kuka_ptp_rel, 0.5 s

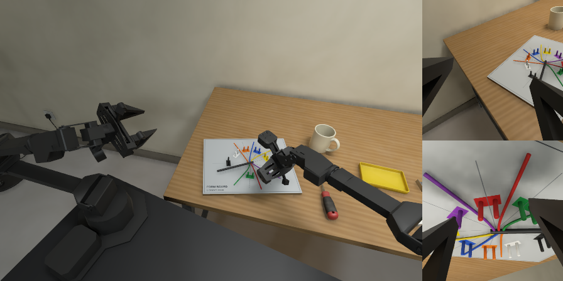R joints 58 51 51 -3 52 -2, 415 80 862, 27 36 -89, -87 49 -7, 61. L joints 77 -81 152 -60 71 -144, 242 419 1096, 90 -28 -34, -40 -84 -38, 66. Camera -133 36 1511, 65 31 -69, 44 -90 0

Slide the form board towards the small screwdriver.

R: PTP_REL {A1 -0.37, A2 1.59, A3 -1.92, A4 1.60, A5 -0.60, A6 1.15}
R: GRIP(35.0)
